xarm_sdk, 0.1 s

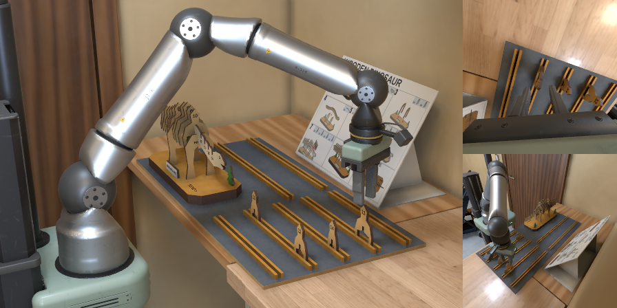R 554 -231 119, 0 0 -100, -91 -41 0, 34. Base. Camera -283 -1441 750, 38 86 -34, 91 -42 -3
arm.set_servo_cartesian([553.8, -230.7, 119.4, 180.0, 0.2, -66.0])
arm.set_gripper_position(262)
base.move(0.0, 0.0, 0.0)

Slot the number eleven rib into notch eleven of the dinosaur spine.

arm.set_servo_cartesian([554.9, -232.5, 118.3, 179.9, -0.3, -66.3])
base.move(0.1, -0.1, 0.0)
